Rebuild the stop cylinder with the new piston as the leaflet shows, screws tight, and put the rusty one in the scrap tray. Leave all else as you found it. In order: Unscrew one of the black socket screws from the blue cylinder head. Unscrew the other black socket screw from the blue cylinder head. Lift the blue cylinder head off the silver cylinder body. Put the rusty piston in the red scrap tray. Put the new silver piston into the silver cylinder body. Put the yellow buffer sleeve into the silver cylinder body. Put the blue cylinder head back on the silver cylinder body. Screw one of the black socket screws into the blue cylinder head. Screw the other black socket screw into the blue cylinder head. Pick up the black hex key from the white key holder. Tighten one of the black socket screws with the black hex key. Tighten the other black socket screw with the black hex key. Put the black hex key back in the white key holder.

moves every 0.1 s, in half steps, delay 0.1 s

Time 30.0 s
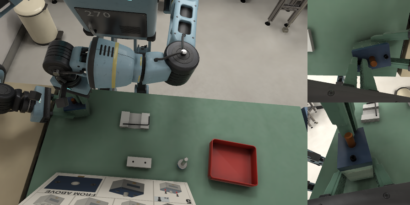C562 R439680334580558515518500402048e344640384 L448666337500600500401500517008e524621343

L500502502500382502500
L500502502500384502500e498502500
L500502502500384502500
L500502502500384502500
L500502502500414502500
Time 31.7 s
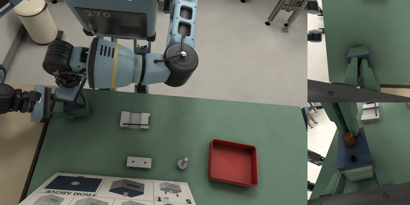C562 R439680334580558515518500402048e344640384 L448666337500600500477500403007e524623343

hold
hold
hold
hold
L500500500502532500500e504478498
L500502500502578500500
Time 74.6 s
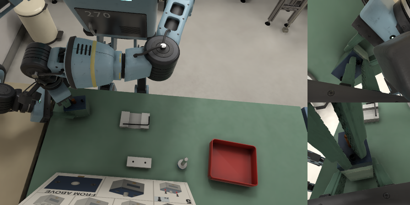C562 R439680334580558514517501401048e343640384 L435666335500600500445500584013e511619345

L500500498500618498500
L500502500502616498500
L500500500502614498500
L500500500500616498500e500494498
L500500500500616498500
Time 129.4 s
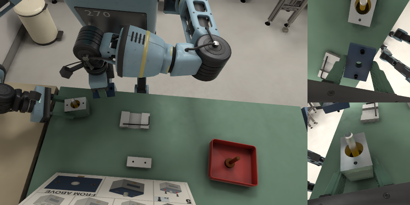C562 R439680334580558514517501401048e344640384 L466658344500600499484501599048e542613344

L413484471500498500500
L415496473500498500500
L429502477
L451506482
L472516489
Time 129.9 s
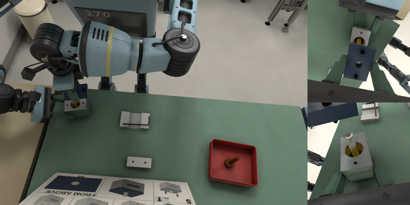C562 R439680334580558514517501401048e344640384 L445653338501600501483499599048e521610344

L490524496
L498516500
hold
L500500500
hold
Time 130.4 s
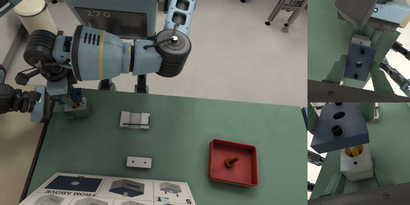C562 R439680334580558514517501401048e344640384 L441657336500600500483500599048e517612344

hold
L500504500500498498500
L502508500498498496500
L502512500e498496500
L500510500498500498500
L500510500
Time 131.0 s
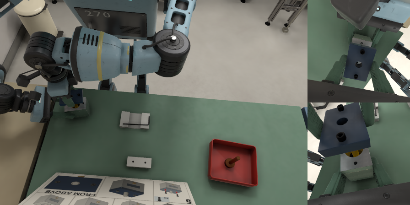C562 R439680334580558514517501401048e344640384 L441659336502600499482501598048e517612345

L500510500
L502510500
L502510500
L500508500
hold
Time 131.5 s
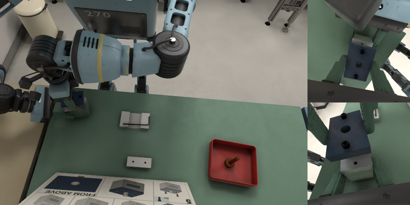C562 R439680334581558514517501401048e344640384 L442662336502600499482501598048e517613344

hold
L500506500
L500514502
L500518502
L500516500500502500500
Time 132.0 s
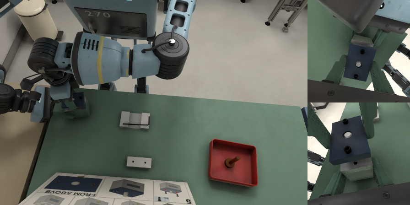C562 R439680334580558514517501401048e344640384 L441664336503600499482502598048e517614344

L500514500
L500510500
hold
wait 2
L500500500
L500504500
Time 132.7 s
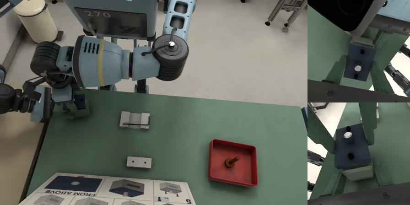C562 R439680334580558514517501401048e344640384 L441667336502600499483501599048e517616344

L500506500
L500506500
L500508500
L500510500
L500512500
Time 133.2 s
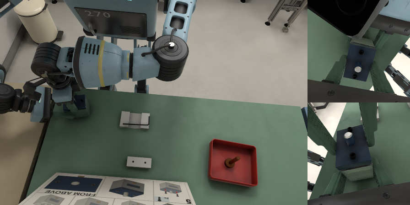C562 R439680334581558514517501401048e344640384 L441668336502600499483501599048e517617344

hold
L500500500
hold
L500500500500500500500
hold
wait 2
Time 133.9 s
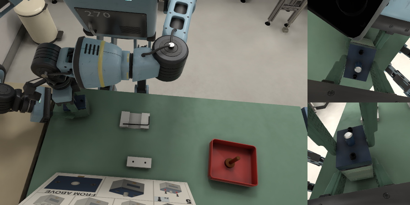C562 R439680334580558514517501401048e344640384 L441668336502600499483501599048e517617344

L500496500
hold
L500496500
hold
hold
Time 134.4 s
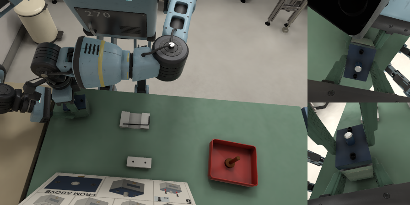C562 R439680334580558514517501401048e344640384 L441667336502600499483501599048e517617344

hold
L500502500
L500504500
L500506502
L500506502500498500500
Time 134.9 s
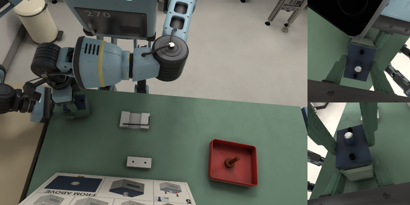C562 R439680334580558514517501401048e344640384 L441668336502600499483501599048e517617344

L500508502
L500510502
L500512502
hold
L500500500500500500500
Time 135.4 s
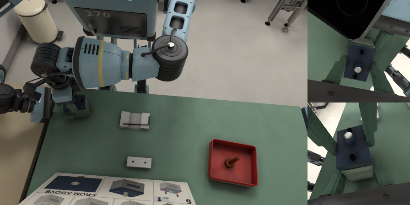C562 R439680334580558514517501401048e344640384 L441668336503600499482502598048e517617344

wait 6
L500502502
L500504502
L500506502
L500508502
hold
hold
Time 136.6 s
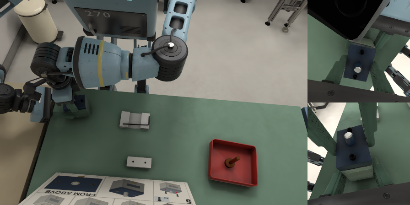C562 R439680334580558514517501401048e344640384 L441668336503600498482502598048e516617344

L500504500
L500500500
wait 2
L500498502
L502496502502502502500
L502498502
L500504500
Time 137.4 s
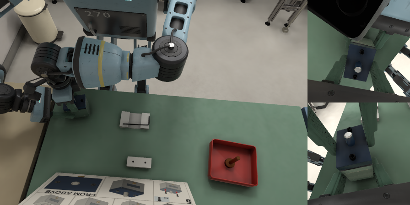C562 R439680334580558514517500402048e344640384 L441668336502600499483501599048e517617344

L500506500
L500510500
L500512500
hold
L500500500
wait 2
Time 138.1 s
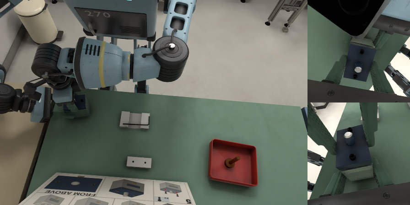C562 R439680334580558514517501401048e344640384 L441668336502600500483501599048e517617344

hold
hold
hold
L500498500
L500496500
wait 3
L498496500498500500500
L498498500
L498502500500500500500
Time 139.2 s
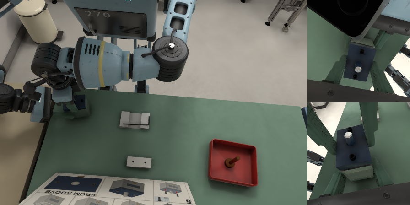C562 R439680334580558514517500401048e344640384 L441668336502600499483502599048e517617344

L500506500
L500508502
L500506502
hold
hold
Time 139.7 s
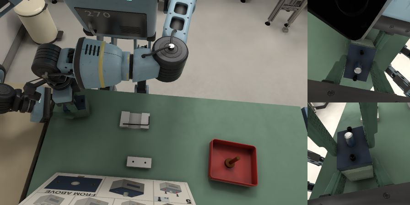C562 R439680334580558514517500401048e344640384 L441668336502600499483501599048e517618344

L500502500500500498514
L500500500500500498512
hold
hold
hold
L500472502
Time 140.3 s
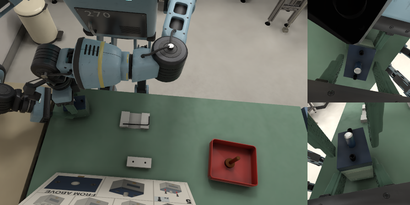C562 R439680334580558514517501401048e344640384 L441668336502600499483501599060e516618344

L500448502500494500500
L496448500498466502500
L494464498498432502500e492476504
L490480498498408502500e490482504
L490494498496396504460e490492502
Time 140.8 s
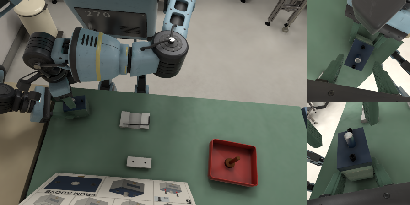C562 R439680334580558514517501401048e344640384 L440658336502600499458502591060e515612345

L490502500498390504460e492500502
L488498498498388504461e492496504
L488500498498388504500e490498502
L490502498498388504500e492498502
L490500498498388504500e492498502
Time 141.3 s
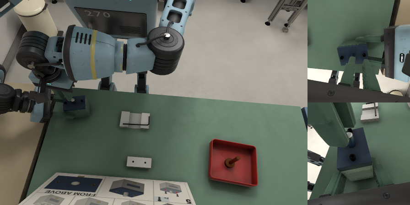C562 R439680334580558514517501401048e344640384 L437658336502600500400502509013e513611345

L490498498496386504500e492498502
L490508500498388504500e492502502
L492514498498392504500e494502502
L496524498498406502500e498510500
L500528500500426502500e502514498
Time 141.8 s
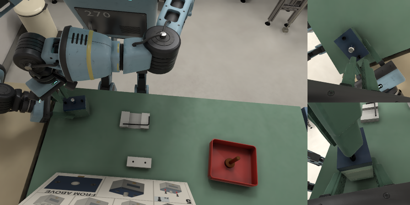C562 R439680334580558514517500401048e344640384 L435659335500600499444500417013e511611346

L500516500500460502500
L500504500
L500502502500498500500
hold
hold
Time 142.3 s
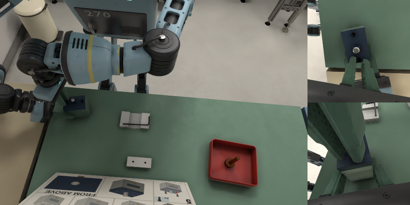C562 R439680334580558514517501401048e344640384 L435663335500600500476500403013e511613346

L500504500
L500510500
L502514500
L502512500
hold
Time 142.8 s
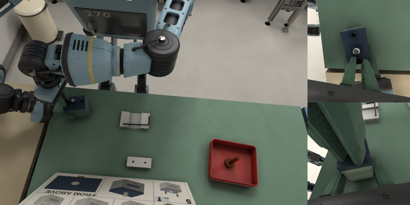C562 R439680334580558514517501401048e344640384 L435665335500600500476500403013e511614346

L500502500500500500494
hold
hold
hold
L500500500500508500500
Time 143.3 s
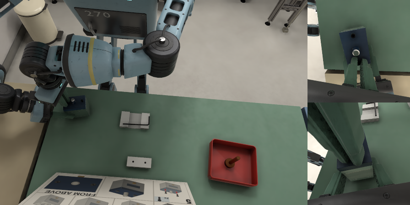C562 R439680334580558514517501401048e344640384 L435666335500600500476500403008e511614346

L500500500500550500500
L500500500502594498500
L500500502502612498500e500500500
L500500502502616498500
L500502502502616498500
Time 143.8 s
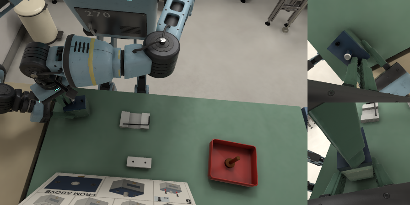C562 R439680334580558514517500401048e344640384 L435666335500600500419500442008e511615346

L500502502500616498500e500500500
L500502502500618498500
L500502502502616496500
L500502502502616496500
L500502502502616498500e500498500
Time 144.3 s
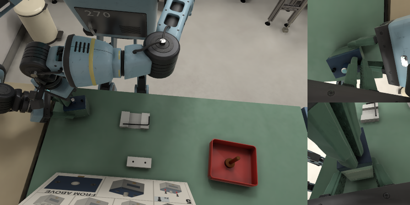C562 R439680334580558514517500401048e344640384 L435666335500600500412500547008e511615346

L500502502502614498500
L500502500500616498500
L500502500500616496500
L500502500502618496500e498498500
L500502502502616498500
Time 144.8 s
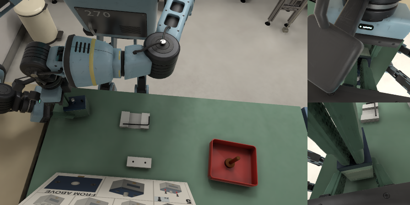C562 R439680334580558514517501401048e344640384 L435666335500600500504500600008e511616346

L500502502502616498500
L500502502500616498500
L500502502500616498500e500498500
L500502502502616498500
L500504502502618496500
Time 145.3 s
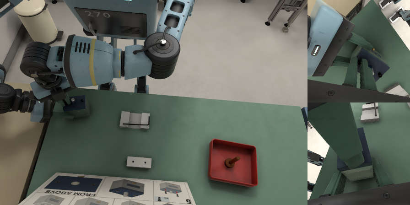C562 R439680334580558514517500401048e343640384 L435666335500600500591501541008e511616345

L500504502502616496500e500500502
L500504502502616498500
L500504502502616498500
L500504500502616498500
L500504500500616498500e502498498
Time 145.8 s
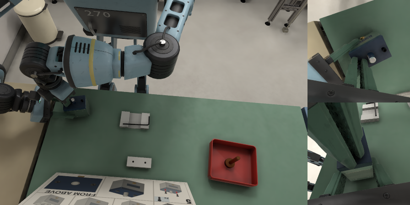C562 R439680334580558514517501401048e344640384 L435666335500600500577500436007e511616346

L500504502500610498500
L500504502502566498500
L500504500502522500500
hold
L500502502500500500500
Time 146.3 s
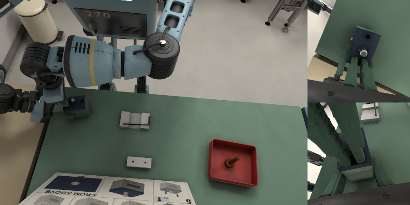C562 R439680334580558514517501401048e343640384 L435666335500600500524500403007e511616345

L500500500
hold
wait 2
L500500500500500500506
hold
L500500500500496500500
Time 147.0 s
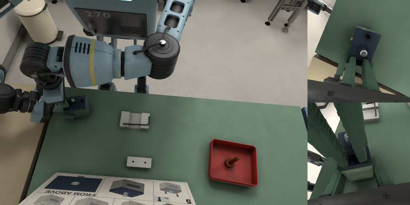C562 R439680334580558514517501401048e343640384 L435666335500600500524500403013e511616345

L500502500500460500500
L500502500500416502500
L500502500498394502500e502498500
L502500500498386502500
L500500500500384502500
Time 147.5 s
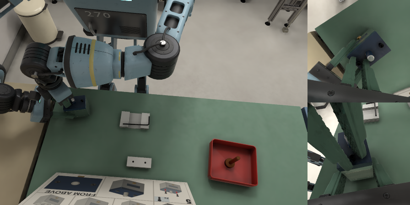C562 R439680334580558514517501401048e343640384 L435666335500600500577500436013e511616345

L500500500500384502500e500498500
L500500500498384502500
L500500500498384502500
L500502500500384502500e500498500
L500500500500382502500
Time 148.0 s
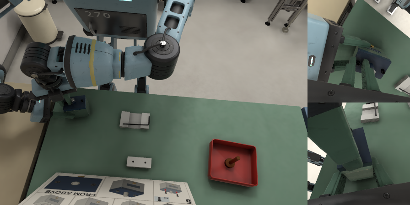C562 R439680334580558514517501401048e343640384 L435666335500600500591500541013e511617345

L500498500498384502500
L500500500500384502500e498498500
L500502500500384502500
L500500500498384502500
L500500500498384502500e500498500
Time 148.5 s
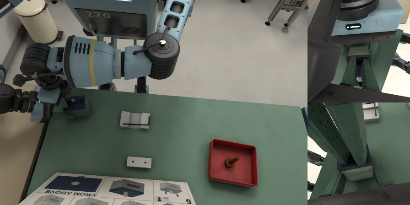C562 R439680334580558514517501401048e343640384 L435666335500600500503500600013e511616345

L500500500500384502500
L500500500500386502500e500496502
L500500500498384502500
L500500500498382502500
L500502502500382502500e500500498
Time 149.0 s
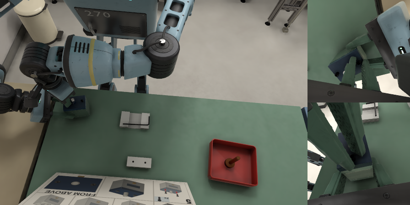C562 R439680334580558514517500402048e344640384 L435666335501600500412501547013e511615346

L500500500498384502500
L500500500498384502500
L500500500498382504500e502496500
L500500500498384502500
L500500500498384502500
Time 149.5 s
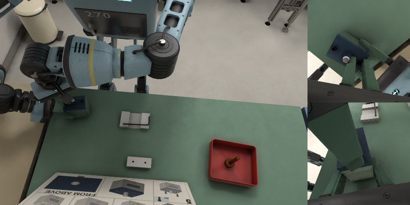C562 R439680334580558514517501401048e343640384 L435666335500600500419500441013e511616345

L500502500500386502500e500500500
L500500500500418502500
L500498500498466502493
L500500500
hold
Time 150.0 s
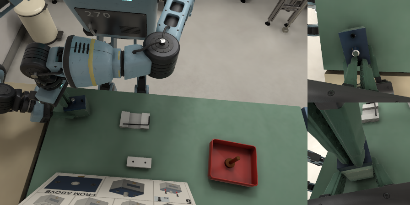C562 R439680334580558514517500402048e344640384 L435666335500600500477500403008e511615345

hold
L500500502502502498500
L500500502502536498500
L500500502502584498500
L500500500502610498500e502498500
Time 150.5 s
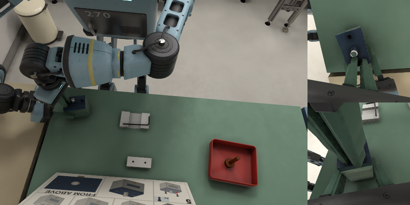C562 R439680334580558514517500402048e343640384 L435666335501600500457500410008e511615346

L500500500502616498500
L500500502502618498500
L500500502502618498500
L500500502502616498500e502498500
L500500502502614498500
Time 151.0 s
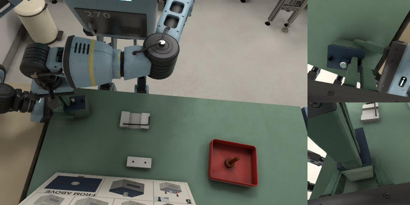C562 R439680334580558514517500401048e343640384 L435666335500600500400500498008e511616345

L500500502502616498500
L500500500502618496500
L500500500502616496500e498496502
L500500502502616498500
L500500502502616498500
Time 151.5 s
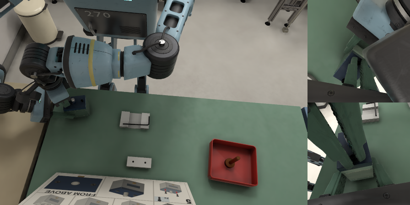C562 R439680334580558514517500401048e344640384 L435666335500600500454500589008e511616346

L502500500502616498500
L502500500502616498500e500496498
L502500500502616498500
L500500502500618496500
L500500500500618496500
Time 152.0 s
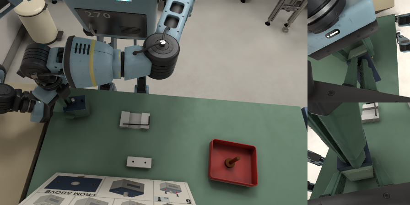C562 R439680334580558514517501401048e343640384 L435666335500600500559500580008e511616345

L500500500502616498500e500496500
L500500500502614498500
L500500500502616498500
L500500500502618498500
L500500500500616498500e500496500
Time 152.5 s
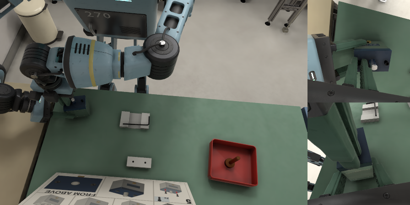C562 R439680334580558514517501401048e343640384 L435666335500600500598500482008e511617345

L500500500500616498500
L500500500502616498500
L500500500502614498500
L500500500500582498500e500496500
L500500502500534498500
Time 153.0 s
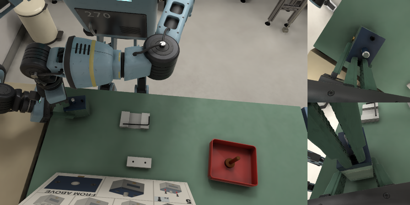C562 R439680334580558514517501401048e343640384 L435666335500600500531500405008e511617345

hold
hold
L500500500500498500505
hold
hold
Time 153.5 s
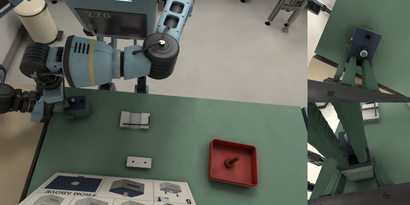C562 R439680334580558514517501401048e343640384 L435666335501600500524499403013e511616345

L500500500
L500500500500486500500
L500500500500442502500
L500500500500402502500e502498500
L500500500498386502500
L500500500498384502500
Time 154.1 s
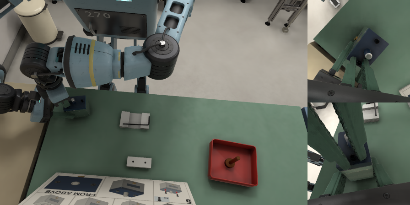C562 R439680334580558514517501401048e343640384 L435666335500600500561500421013e511616345

L500500500500384502500e502500500
L500500500498384502500
L500498500498384502500
L500500500498384502500e500498500
L500500498498384502500
